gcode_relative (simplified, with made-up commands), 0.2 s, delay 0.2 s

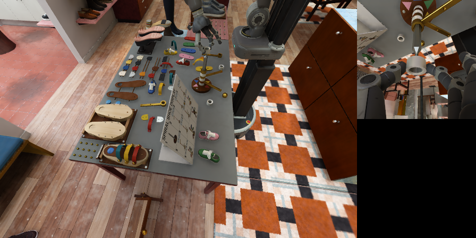R 384 178 320, -38 32 -87, -64 -77 0, 36, tips 0 -32 175, 30 94 176, 0 28 178, -30 95 176. Base. Camera 481 1066 858, 6 -54 -84, -100 -8 -1

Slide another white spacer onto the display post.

G91 G1 X-0.4 Y-0.5 Z-15.1 A0.0 B0.0 C0.0 S21.8
